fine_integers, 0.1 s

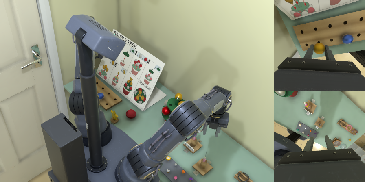R 395 -252 281, 0 0 -100, 60 -80 0, 40. L 302 546 74, 0 0 -100, -29 -96 0, 38. Base. Camera -499 -785 1497, 47 54 -70, 76 -65 2
39539,-25237,28130,-29792,-9859,8,3986,30187,54646,7351,31070,-4545,50,3833,0,0,0

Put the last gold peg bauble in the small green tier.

39544,-25254,28120,-29783,-9856,0,3986,30760,53016,12166,31048,-4601,31,32,11,-8,1
